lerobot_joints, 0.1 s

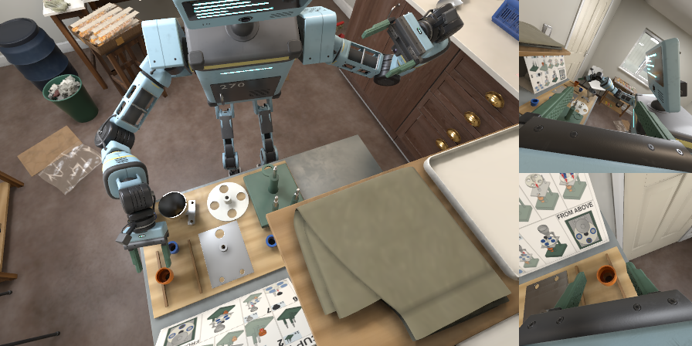R joints 79 46 -41 91 -141 65 31, 699 -359 131, 75 0 -67, 0 -100 0, 72. L joints 49 64 36 119 -40 75 -2, 340 325 474, 31 -95 -7, -90 -31 31, 110. Torso joints 397. Base. Camera 849 -69 900, -46 7 -89, 17 99 0
{"right_j1.pos": 78.5, "right_j2.pos": 46.2, "right_j3.pos": -40.7, "right_j4.pos": 90.7, "right_j5.pos": -140.5, "right_j6.pos": 64.8, "right_j7.pos": 30.6, "right_grip.pos": 65, "left_j1.pos": 49.4, "left_j2.pos": 63.9, "left_j3.pos": 35.6, "left_j4.pos": 118.6, "left_j5.pos": -40.0, "left_j6.pos": 74.8, "left_j7.pos": -1.9, "left_grip.pos": 100, "t1.pos": 396.6, "forward.pos": 0.0, "left.pos": 0.0, "turn_left.pos": 0.0}

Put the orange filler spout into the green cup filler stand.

{"right_j1.pos": 77.8, "right_j2.pos": 45.6, "right_j3.pos": -41.0, "right_j4.pos": 89.6, "right_j5.pos": -141.5, "right_j6.pos": 63.9, "right_j7.pos": 31.0, "right_grip.pos": 65, "left_j1.pos": 49.4, "left_j2.pos": 63.9, "left_j3.pos": 35.6, "left_j4.pos": 118.6, "left_j5.pos": -40.0, "left_j6.pos": 74.9, "left_j7.pos": -1.8, "left_grip.pos": 100, "t1.pos": 396.6, "forward.pos": 0.0, "left.pos": 0.0, "turn_left.pos": 0.0}
